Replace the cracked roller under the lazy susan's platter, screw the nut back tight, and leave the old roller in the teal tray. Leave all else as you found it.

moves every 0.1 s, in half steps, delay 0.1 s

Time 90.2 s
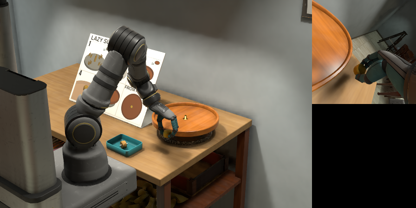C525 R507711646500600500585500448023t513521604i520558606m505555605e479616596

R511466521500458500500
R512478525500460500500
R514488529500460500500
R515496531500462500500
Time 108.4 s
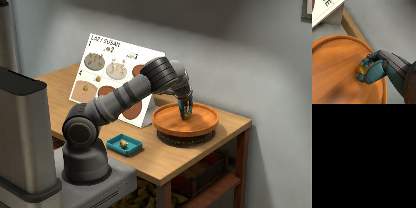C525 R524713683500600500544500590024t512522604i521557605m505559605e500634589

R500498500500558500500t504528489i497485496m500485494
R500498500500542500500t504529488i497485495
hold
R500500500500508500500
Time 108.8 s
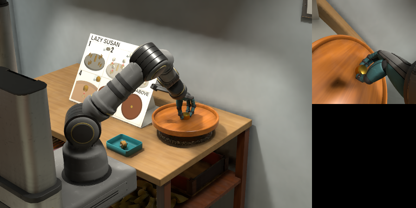C525 R524713684500600500572500569024t512522604i520557605m506559605e493628596

hold
hold
hold
R501500499500516500500
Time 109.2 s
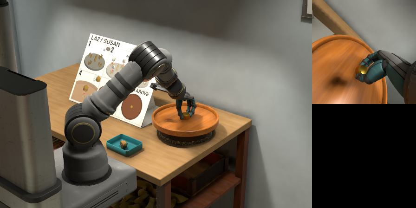C525 R524713684500600500574500568024t512522604i520557605m506559605e493628597

R501498499500528500500
R500498500500528500500
hold
hold
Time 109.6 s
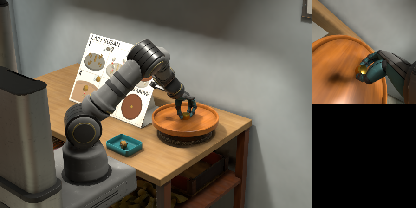C525 R524713684500600500582500558024t512522604i520557605m506559605e492627599

hold
Rt504522493i498488497m499488496
Rt501508498i499496499m500496499
Rt500499500i500501500m500501500
Rt500499500i500501500
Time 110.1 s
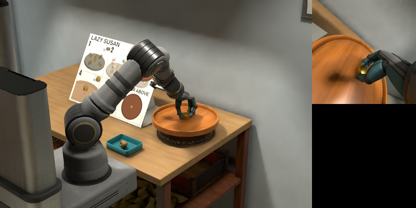C525 R524713684500600500582500557025t513521604i520558605m505559605e492627599

Rt500498500i500502500m500502500
Rt500498500i500502500m500502500
R501500499t500493500i500506500m500505500
Rt500490500i500510500m500510500
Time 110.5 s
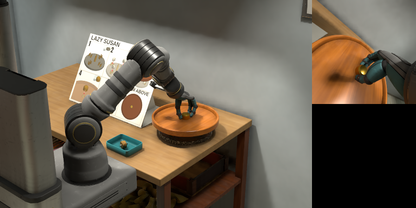C525 R524713684500600500582500557032t512518604i520561605m505563605e492627599

Rt500492500i500507500m500507500
Rm500503500
hold
hold
R500500500500496500500t500501500i500499500m500499500
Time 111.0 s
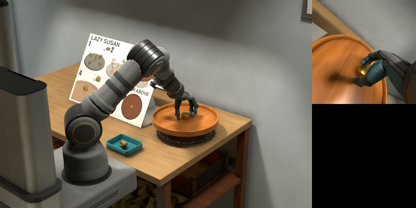C525 R524713684500600500582500557046t512510604i520568605m505569605e492627599

R500500500500480500500
R501500499500460500500e519510471
R501500499500444500500
R501500499500440500500
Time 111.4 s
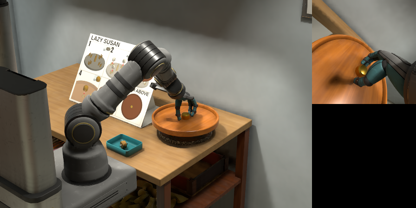C525 R524713684500600500573500568045t512511604i520568605m505568605e493628597

R501498501500450500500
R501498501501464501500
R501498501501476501500
R501500499500486500500
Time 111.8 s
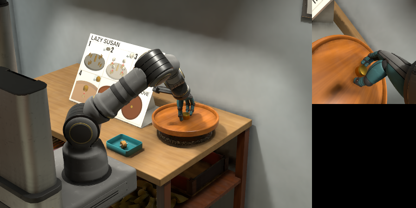C525 R524713684500600500550500587045t512511604i520568605m505568605e499632590

R500500500500492500500
R501500499
hold
hold
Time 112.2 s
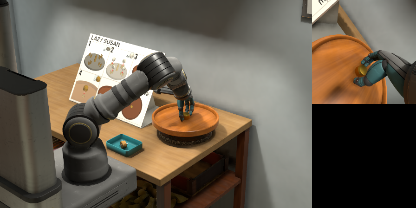C525 R525713683500600500547500588045t512511604i520568605m505568605e499633590

hold
R500500500500496500500t500503500i500497500m500497500
R500500500500492500500t501505500i500498500
Rt501515498i499493499m500493498
Rt500503500i500496500m500496500
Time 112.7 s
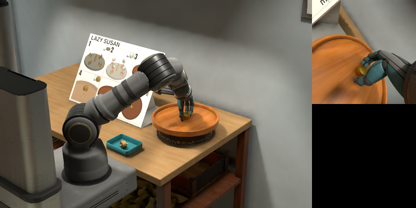C525 R524713683500600500544500590039t513514604i520566605m505566605e500634589

Rt500503500i500495500m500495500
R500498500t500496501i501496501m500496501
Ri500496500m500495500
Ri500495500m500495500
